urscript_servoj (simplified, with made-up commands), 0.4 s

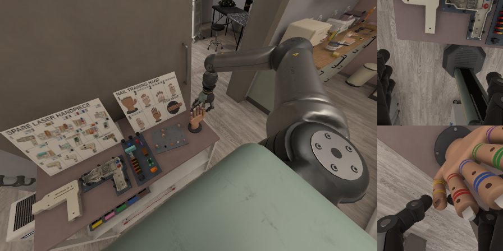R joints 101 61 -123 87 -65 7 73, 530 -456 149, 3 2 -100, 73 68 4, 20, tips 0 -20 144, 23 78 145, 0 17 146, -23 78 145. L joints -17 134 23 123 -64 34 -123, 427 338 391, 0 0 -100, 0 -100 0, 126, tips 0 76 145, 23 -74 147, 0 -74 147, -23 -74 147. Torso joints 818. Base. Head -35 53. Camera 116 -43 746, 49 -34 -80, -57 -82 0
right: servoj([1.7709, 1.0662, -2.1452, 1.5224, -1.1373, 0.1146, 1.2789])
right: rq_move(215)
right: set_thumb([0.000, -0.020, 0.144])
right: set_index([0.023, 0.078, 0.145])
right: set_middle([0.000, 0.017, 0.146])
right: set_ring([-0.023, 0.078, 0.145])
left: servoj([-0.2950, 2.3408, 0.4047, 2.1549, -1.1147, 0.5904, -2.1397])
left: rq_move(0)
left: set_thumb([0.000, 0.076, 0.145])
left: set_index([0.023, -0.074, 0.147])
left: set_middle([0.000, -0.074, 0.147])
left: set_ring([-0.023, -0.074, 0.147])
set_torso([0.818])
set_base([0.000, 0.000, 0.0000])
set_head([-0.6087, 0.9263])

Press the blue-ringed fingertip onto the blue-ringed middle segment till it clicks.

right: servoj([1.8506, 1.0910, -2.1107, 1.5584, -1.2420, 0.1307, 1.2802])
right: rq_move(216)
right: set_thumb([0.000, -0.019, 0.144])
right: set_index([0.023, 0.086, 0.141])
right: set_middle([0.000, 0.018, 0.146])
right: set_ring([-0.023, 0.085, 0.141])
left: servoj([-0.2943, 2.3399, 0.4043, 2.1559, -1.1148, 0.5896, -2.1396])
set_base([0.000, 0.000, -0.0002])
